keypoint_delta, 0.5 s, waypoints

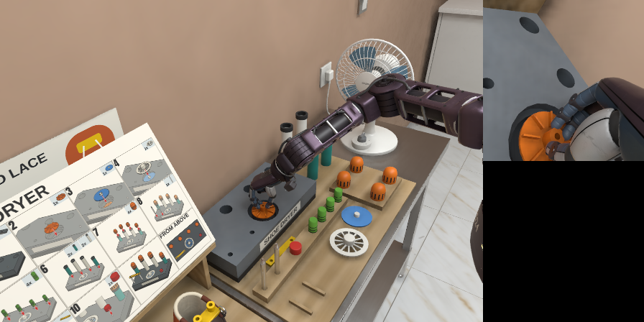R 7 695 782, 1 100 0, -96 1 30, 10, tips 13 29 104, 20 53 105, 5 50 104, -9 36 47, -18 35 43. Base. Camera 794, -4 57 82, 100 8 0

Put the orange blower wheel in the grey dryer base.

R499515502489500504508500498t502511496i499492498m500496498r500499500l500500500 B500500500
